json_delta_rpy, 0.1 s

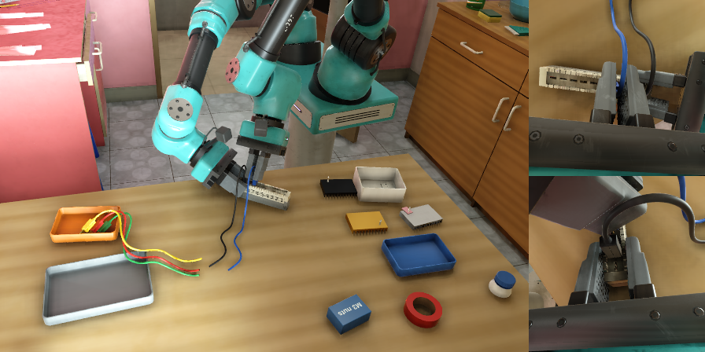R 455 449 28, -62 63 -47, 71 70 0, 20. L 438 473 72, 39 39 -83, 70 -71 0, 7. Camera 762 1158 639, -36 -71 -60, -91 41 6

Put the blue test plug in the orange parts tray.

{"right": {"grip": 0.00}, "left": {"position": {"x": -0.7, "y": 0.1, "z": 6.2}, "grip": 0.00}}
